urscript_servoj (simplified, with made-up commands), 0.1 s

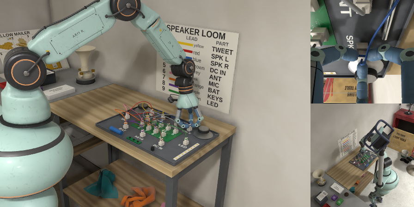R joints 22 50 86 -18 35 22, 521 -274 27, 0 -23 -97, 87 -48 12, 14, tips 0 -15 133, 13 8 133, -13 8 132. Torso joints 306. Base. Camera -412 -900 603, 69 61 -39, 67 -74 2
servoj([0.3836, 0.8745, 1.4947, -0.3080, 0.6154, 0.3842])
rq_move(229)
set_thumb([0.000, -0.015, 0.133])
set_index([0.013, 0.008, 0.133])
set_middle([-0.013, 0.008, 0.132])
set_torso([0.306])
set_base([0.000, 0.000, 0.0000])

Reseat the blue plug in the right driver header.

servoj([0.3886, 0.8761, 1.4888, -0.2827, 0.6209, 0.3580])
rq_move(238)
set_thumb([0.000, -0.016, 0.133])
set_index([0.011, 0.006, 0.133])
set_middle([-0.009, 0.005, 0.132])
set_base([0.000, 0.000, 0.0003])
